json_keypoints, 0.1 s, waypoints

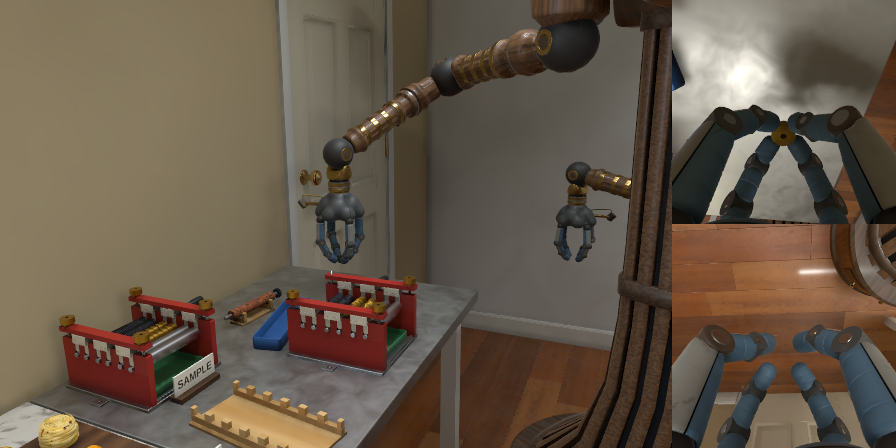R 421 -358 725, 0 -1 -100, 32 95 -1, 31, tips 0 -25 178, 26 0 179, 0 26 178, -26 0 179. L 559 518 861, 0 0 -100, 99 -16 0, 20, tips 0 19 178, 20 0 179, 0 -20 178, -19 0 178. Base. Camera -685 1362 1309, 81 -54 -23, -56 -83 -3
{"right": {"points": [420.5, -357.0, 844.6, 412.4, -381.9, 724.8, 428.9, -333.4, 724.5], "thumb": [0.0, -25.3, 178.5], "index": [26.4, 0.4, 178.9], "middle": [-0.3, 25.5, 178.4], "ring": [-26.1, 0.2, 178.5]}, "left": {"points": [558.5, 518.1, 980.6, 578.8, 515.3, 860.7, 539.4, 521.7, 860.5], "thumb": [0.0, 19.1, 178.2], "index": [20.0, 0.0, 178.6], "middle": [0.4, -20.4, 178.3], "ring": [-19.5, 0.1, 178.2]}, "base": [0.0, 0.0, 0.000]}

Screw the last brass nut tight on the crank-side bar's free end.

{"right": {"points": [420.6, -356.7, 844.9, 412.5, -381.8, 725.0, 429.0, -333.3, 724.7], "thumb": [0.0, -25.6, 178.4], "index": [26.7, 0.0, 179.1], "middle": [-0.3, 25.4, 178.4], "ring": [-26.0, -0.3, 178.7]}, "left": {"points": [518.3, 551.9, 998.1, 531.1, 555.6, 878.1, 506.1, 549.4, 878.0], "thumb": [0.0, 10.3, 173.4], "index": [6.0, 0.2, 171.5], "middle": [0.3, -7.6, 172.2], "ring": [-5.7, 0.9, 170.5]}, "base": [-0.1, 0.2, 0.000]}
